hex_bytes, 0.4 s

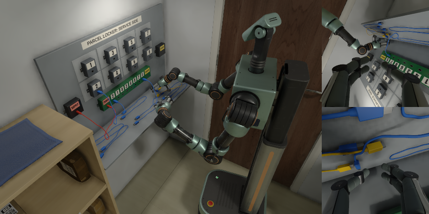R -97 977 1448, -65 71 27, -59 -24 -77, 26, tips 0 -22 145, 12 21 146, -12 21 147. L -26 820 1090, 1 22 97, -91 41 -8, 26, tips 0 22 145, 12 -22 147, -12 -21 146. Base. Camera 1849, -3 62 78, 100 5 0

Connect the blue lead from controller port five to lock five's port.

8018048218247AD89EC9A800800800800800800800800800800800800800800800CA3800800800800800800800800800800800800
